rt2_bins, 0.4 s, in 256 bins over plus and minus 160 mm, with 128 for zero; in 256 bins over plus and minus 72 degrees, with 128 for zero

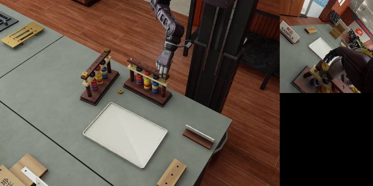R 325 -84 193, 5 0 -100, 99 14 5, 31, tips 13 18 104, 19 61 105, 6 62 105, -8 34 55, -18 33 49. Base. Camera 1102 362 1061, -52 -41 -75, -60 80 -1

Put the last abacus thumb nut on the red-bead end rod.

0 129 126 151 128 133 127 132 128 124 128 128 131 128 128 131 128 128 128 128 128 128 128 128 128 128
